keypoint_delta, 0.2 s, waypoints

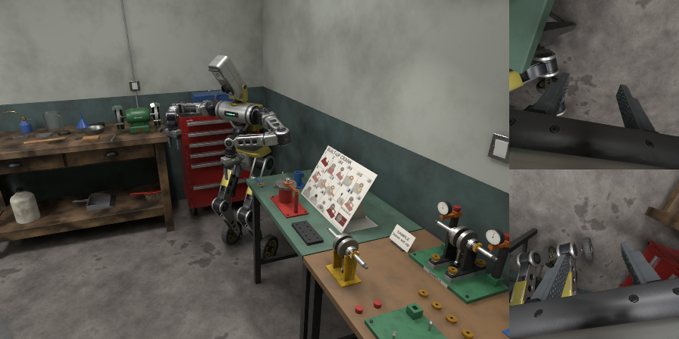R -544 718 2135, 0 100 0, -79 0 62, 70. L -145 781 1779, 0 100 0, -80 0 -60, 65. Base. Camera 850, -1 39 92, 100 2 0

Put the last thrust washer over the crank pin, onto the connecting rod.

R500500501500500499500500499 L500500500500500500500500500 B502500568
